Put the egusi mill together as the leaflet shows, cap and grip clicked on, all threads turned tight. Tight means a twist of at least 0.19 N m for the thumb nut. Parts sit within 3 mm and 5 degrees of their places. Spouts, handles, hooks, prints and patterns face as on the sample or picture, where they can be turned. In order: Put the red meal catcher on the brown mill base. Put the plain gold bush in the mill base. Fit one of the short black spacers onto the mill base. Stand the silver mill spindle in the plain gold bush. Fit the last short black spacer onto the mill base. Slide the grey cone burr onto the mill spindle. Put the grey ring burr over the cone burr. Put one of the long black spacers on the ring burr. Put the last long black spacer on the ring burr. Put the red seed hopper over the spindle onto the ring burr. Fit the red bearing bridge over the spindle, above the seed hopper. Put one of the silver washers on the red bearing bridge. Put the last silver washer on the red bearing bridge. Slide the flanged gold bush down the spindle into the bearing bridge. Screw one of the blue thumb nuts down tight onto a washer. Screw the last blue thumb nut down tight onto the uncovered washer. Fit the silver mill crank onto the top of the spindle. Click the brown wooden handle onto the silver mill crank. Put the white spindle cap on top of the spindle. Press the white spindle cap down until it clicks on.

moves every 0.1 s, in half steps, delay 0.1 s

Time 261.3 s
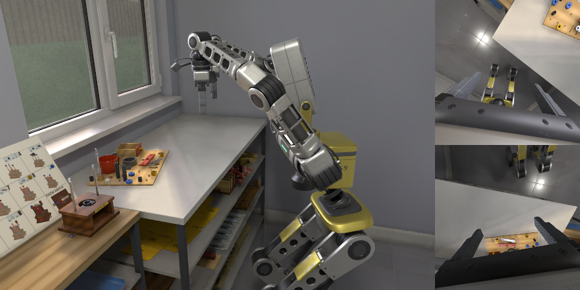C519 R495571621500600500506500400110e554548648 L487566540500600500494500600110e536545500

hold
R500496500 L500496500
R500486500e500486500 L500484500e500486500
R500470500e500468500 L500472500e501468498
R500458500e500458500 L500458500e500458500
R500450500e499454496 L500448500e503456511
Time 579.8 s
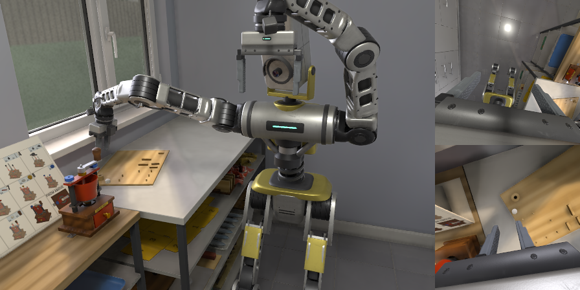C519 R383620577482598507536500593036e440549524 L529535444500600500407500536110e586515471

R495586523
R498580514501500498500
R498558506
R499536502500500500500
R500518500
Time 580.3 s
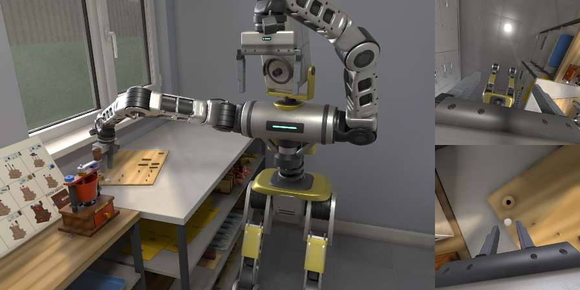C519 R382640582484599507536500593036e436557530 L529535444500600500407500536110e586515471

hold
hold
hold
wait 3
R500508500
R498518499
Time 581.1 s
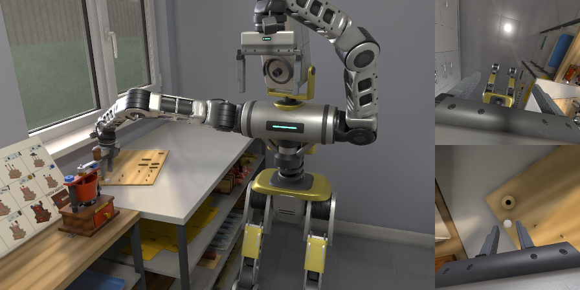C519 R382642582484598506536500593036e435558530 L529535444500600500407500536110e586515471

R498530499
R500538500
R500532500
R500520500
hold
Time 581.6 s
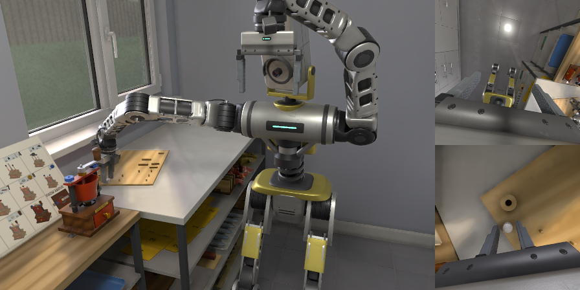C519 R382650582484598507536500593036e434561532 L529535444500600500407500536110e586515471

R500502500
R500500500499500502465
hold
hold
hold
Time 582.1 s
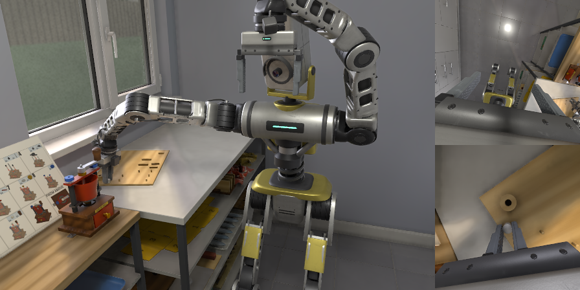C519 R382650582483598506536500593019e434561532 L529535444500600500407500536110e586515471

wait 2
R500488500
R500472500
R501446498
R501424496
R501406490
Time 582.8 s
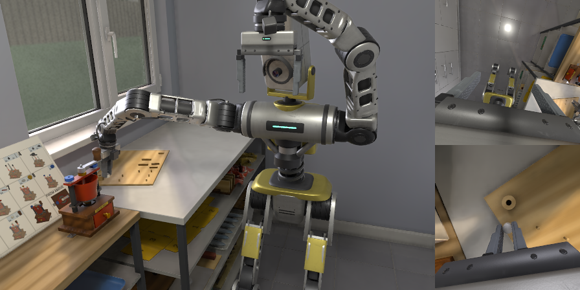C519 R382639581483598506536500593019e436556529 L529535444500600500407500536110e586515471

R503400484
R504398474
R507402464
R509408451
R509416438
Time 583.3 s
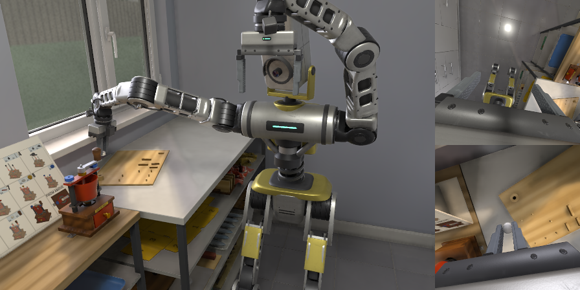C519 R383612573483598506536500593019e444545520 L529535444500600500407500536110e586515471

R512426428
R515434421
R515444412
R515454406
R516466402
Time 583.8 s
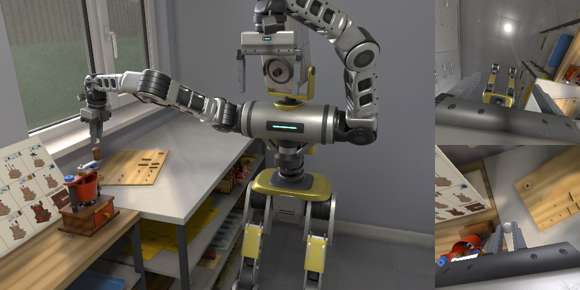C519 R387595550483598507536500593019e456540505 L529535444500600500407500536110e586515471

R517472399499500497500
R517474399
R517476399
R517480399
R517490400
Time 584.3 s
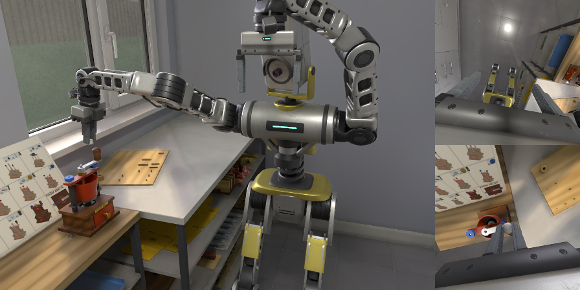C519 R392588522484598506536500593019e468541493 L529535444500600500407500536110e586515471

R513520420
R509546444
R505548472500500500500
R501534490
R501516498
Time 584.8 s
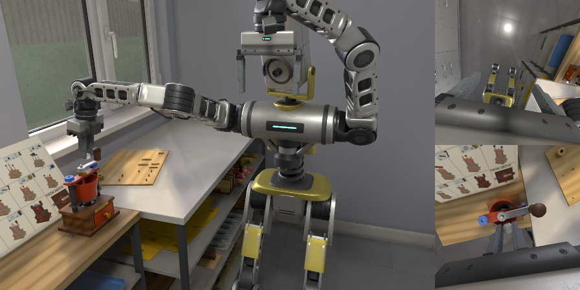C519 R394596509484598507536500593019e472547487 L529535444500600500407500536110e586515471

hold
R500500500
hold
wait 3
R487502500
R473506498
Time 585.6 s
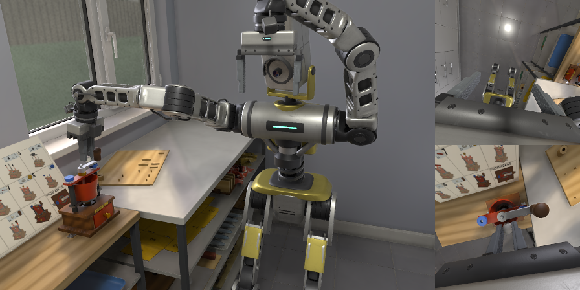C519 R394597509484598506536500593019e472548487 L529535444500600500407500536110e586515471

R472512495
R478514497
R488510498
hold
R500500500
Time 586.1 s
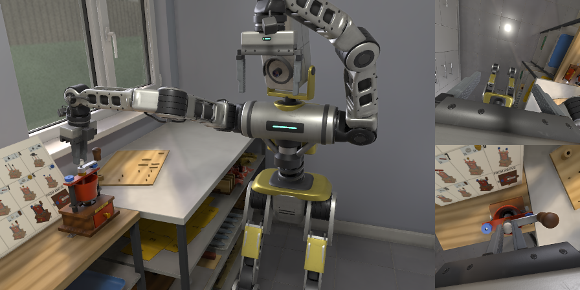C519 R388599508484599506536500593019e467550489 L529535444500600500407500536110e586515471

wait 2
R500500500
R500502500
R500508500
R500510500
R500508500
hold
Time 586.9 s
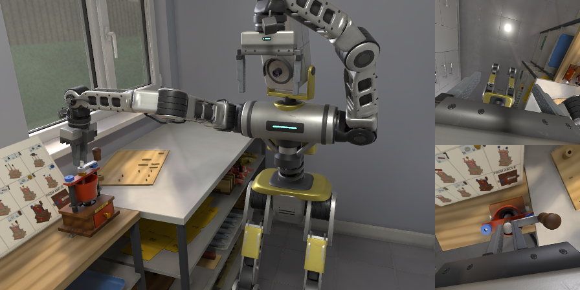C519 R388601508484598506536500593019e467550489 L529535444500600500407500536110e586515471

hold
hold
R500504500
R500510500
R500516500499500497500
R500522500
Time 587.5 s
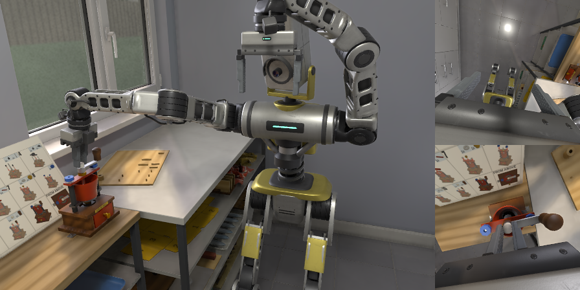C519 R388602508484598506536500593019e467551489 L529535444500600500407500536110e586515471

R500528500499500496500
R500534500
hold
hold
hold
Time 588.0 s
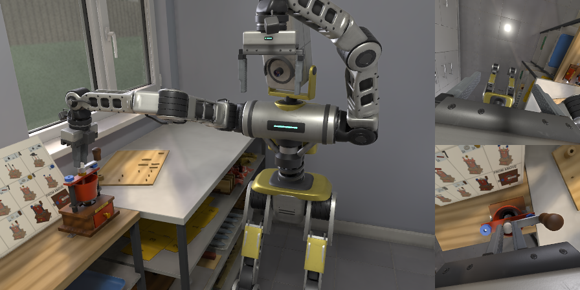C519 R388602508483598506536501593019e467551489 L529535444500600500407500536110e586515471

R500524500
R500514500501500496500
R499504502501500498500
R500496500500500500500
R500494500
R500494500
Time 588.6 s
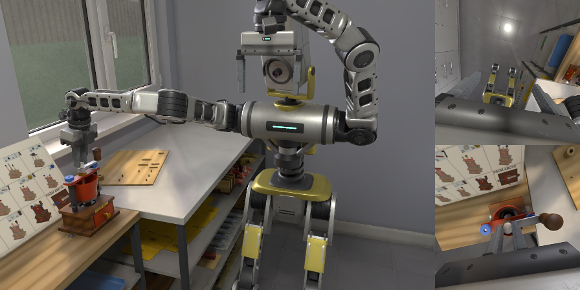C519 R388601508484599506536500593019e467551489 L529535444500600500407500536110e586515471

hold
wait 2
R500498500
R500496500
R500496500
hold
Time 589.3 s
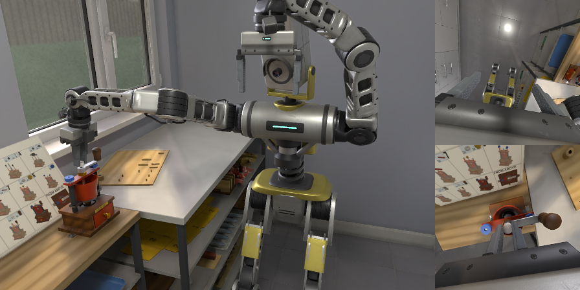C519 R388600508484599506536500593019e468550489 L529535444500600500407500536110e586515471

hold
R500506500
R500512500500500500510
hold
hold
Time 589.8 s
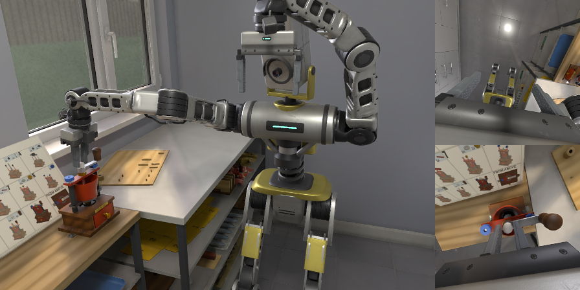C519 R388602508484598506536500593029e467551489 L529535444500600500407500536110e586515471

hold
hold
R500490500
R500482500
R500482500499500496500
R500486500497500491500
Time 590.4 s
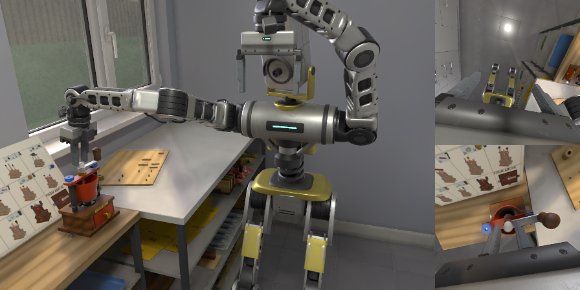C519 R389599508485599506536500593029e467549490 L529535444500600500407500536110e586515471

R499492502495500490500
R502498501495500488500
R503500499495500488500
R500500500495500488500
R500502500495500488500
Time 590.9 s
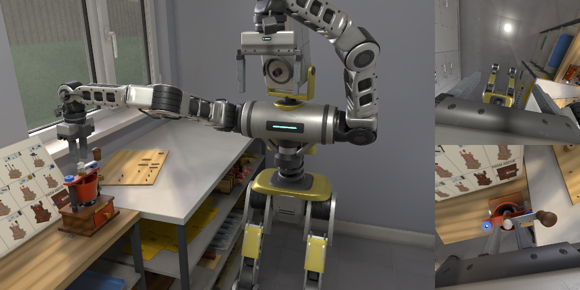C519 R389598508495600502536500593029e463548493 L529535444500600500407500536110e586515471

R500502500497500491500
hold
hold
hold
R500500500500500500471
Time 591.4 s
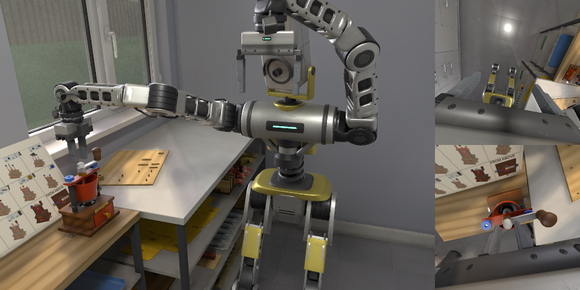C519 R389598508500600500536500593029e460548496 L529535444500600500407500536110e586515471

hold
hold
hold
R500502500
R500506500
R500510500
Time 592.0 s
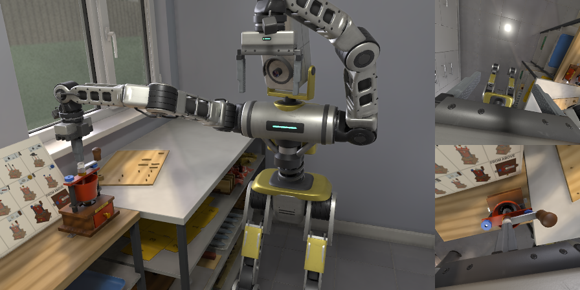C519 R389598508500600500536500593000e460548496 L529535444500600500407500536110e586515471

R500512500
hold
R501504498
hold
R500504500
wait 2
R500508500
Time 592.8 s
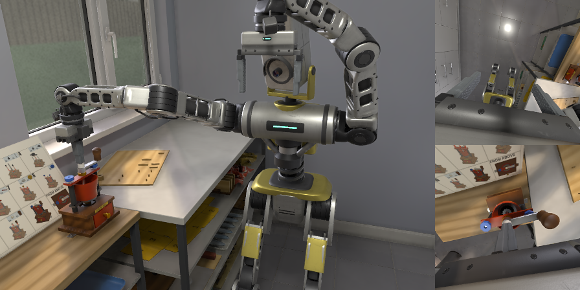C519 R389600508500600500536500593000e460548496 L529535444500600500407500536110e586515471

R500512500499500497500
R500520500
R498526499499500496500
R498534499
R498540499500502494500
R498544499
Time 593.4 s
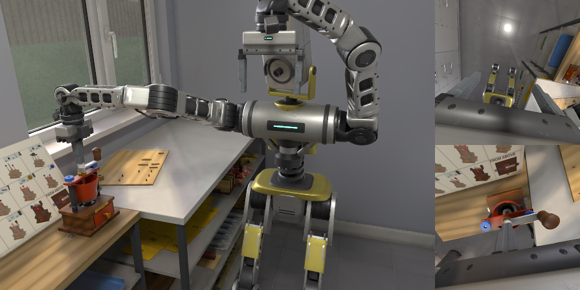C519 R389600508500600500535500594000e459549496 L529535444500600500407500536110e586515471

R499546502
R497548501500500494500
hold
hold
R498540499501502496500
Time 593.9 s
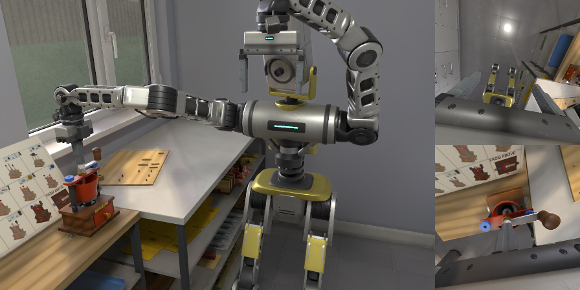C519 R389600508501600499535500593000e458549497 L530535444499600500407499536110e586515471

R498532499
R498518499501500498500
R498504499500500500500
R500496500501500503500
R500492500e506488500
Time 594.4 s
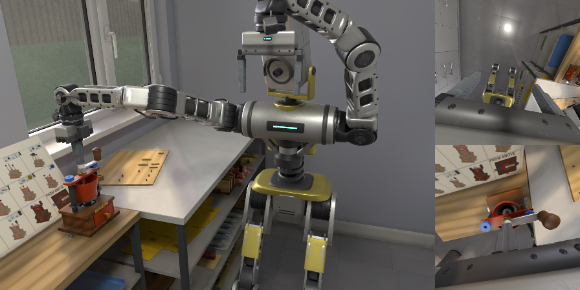C519 R389600508501600500536500593000e459549496 L529535444500600500407500536110e586515471

R500490500
hold
hold
hold
hold
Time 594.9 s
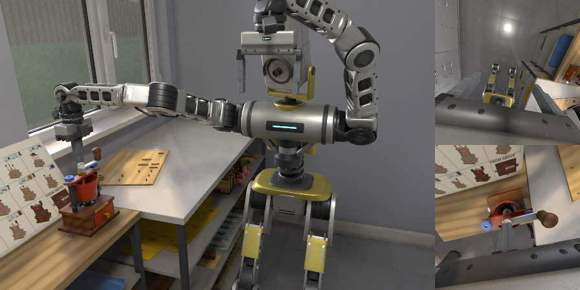C519 R389598508500600500536500593000e460547496 L529535444500600500407500536110e586515471

R500490500
R502476501500500500540
R507454498
R513438493
R524432491
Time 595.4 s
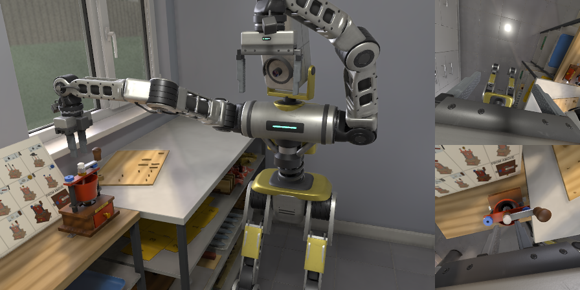C519 R390591508500600500536500593040e460545497 L529535444500600500407500536110e586515471

R531438489
R526456489
R517474493
R507488498
hold
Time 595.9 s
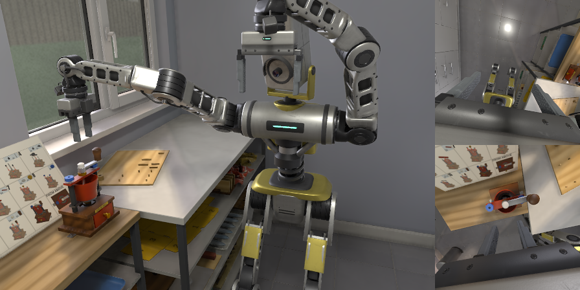C519 R396579506500600500536500593040e466538497 L529535444500600500407500536110e586515471

R500502500
hold
hold
hold
R500500500
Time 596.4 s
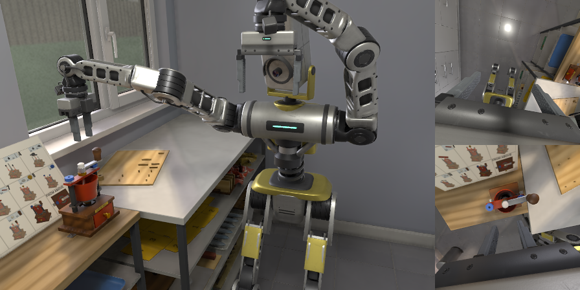C519 R396579506500600500536500593040e466538497 L529535444500600500407500536110e586515471

hold
hold
hold
hold
hold
